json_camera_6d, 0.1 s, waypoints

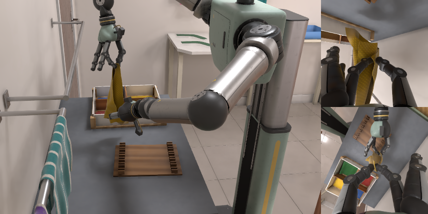R -172 -167 1313, 16 96 24, -72 28 -63, 0, tips 0 -9 145, 23 89 140, 0 5 148, -23 89 140. L -177 28 1359, -60 10 80, -75 27 -60, 0, tips 0 12 146, 23 -86 142, 0 -6 148, -23 -81 144. Base. Camera 800, 3 -90 -44
{"right": {"position": [-0.172, -0.167, 1.313], "rotation": [0.673, 0.072, -0.736, -0.722, 0.282, -0.632], "gripper": 0.000, "thumb": [0.000, -0.009, 0.145], "index": [0.023, 0.089, 0.140], "middle": [0.000, 0.005, 0.148], "ring": [-0.023, 0.089, 0.140]}, "left": {"position": [-0.177, 0.028, 1.359], "rotation": [0.276, 0.958, 0.082, -0.754, 0.269, -0.599], "gripper": 0.000, "thumb": [0.000, 0.012, 0.146], "index": [0.023, -0.086, 0.142], "middle": [0.000, -0.006, 0.148], "ring": [-0.023, -0.081, 0.144]}, "base": [0.000, 0.000, 0.000]}

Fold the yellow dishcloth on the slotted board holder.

{"right": {"position": [-0.171, -0.168, 1.313], "rotation": [0.683, 0.069, -0.728, -0.712, 0.287, -0.641], "gripper": 0.000, "thumb": [0.000, 0.002, 0.141], "index": [0.023, 0.090, 0.139], "middle": [0.000, -0.012, 0.140], "ring": [-0.023, 0.089, 0.140]}, "left": {"position": [-0.176, 0.029, 1.358], "rotation": [0.281, 0.956, 0.084, -0.747, 0.273, -0.607], "gripper": 0.000, "thumb": [0.000, -0.001, 0.141], "index": [0.023, -0.082, 0.143], "middle": [0.000, 0.012, 0.140], "ring": [-0.023, -0.079, 0.145]}, "base": [0.000, 0.000, 0.000]}
